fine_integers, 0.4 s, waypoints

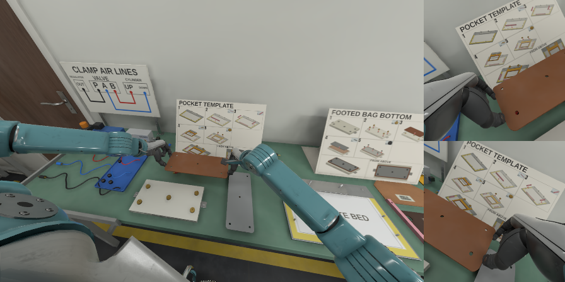R 498 151 88, -8 29 -95, 94 33 2, 25, tips 15 19 124, 15 74 125, 6 43 75. L 410 405 88, 13 -28 -95, -94 -34 -2, 22, tips 14 -21 124, 15 -73 125, 7 -43 73. Base. Head 28 41. Camera 132 40 554, 67 36 -65, 47 -88 0
49849,15075,8765,-16674,-23576,-2865,2475,1505,1907,12430,1482,7418,12532,634,4348,7474,40992,40515,8803,24126,-17037,4021,2218,1379,-2100,12433,1485,-7289,12533,666,-4347,7281,0,0,0,4876,7083

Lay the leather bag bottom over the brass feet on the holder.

41983,19158,8520,-16679,-23580,-2897,2385,1809,1948,12434,1507,7381,12534,606,4355,7516,33290,44092,8489,24048,-17090,4021,2318,1553,-1969,12460,1501,-7269,12464,664,-4354,7300,1,-10,0,4866,7085
